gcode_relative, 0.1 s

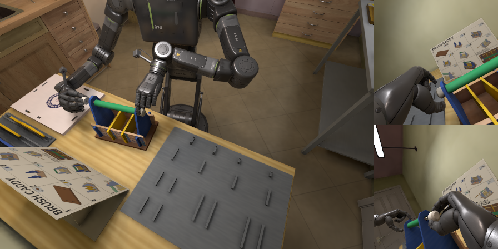R 459 -276 177, 8 100 0, 86 -7 50, 21, tips 15 27 124, 21 63 126, 4 64 125, -12 58 122, -28 59 109. L 471 -4 197, 41 -17 -90, -90 6 -42, 34, tips 15 -12 125, 15 -79 126, 6 -44 74, -10 -40 66, -21 -39 60. Base. Camera 868 255 720, -56 -12 -82, -19 98 -1

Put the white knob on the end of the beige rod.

T1 G91 G1 X0.0 Y0.0 Z0.0 A0.0 B0.0 C0.0 S6.4
T2 G91 G1 X1.5 Y-0.7 Z-2.7 A0.0 B0.0 C0.0 S28.7
T2 M100 (index) 0.0 1.7 0.0
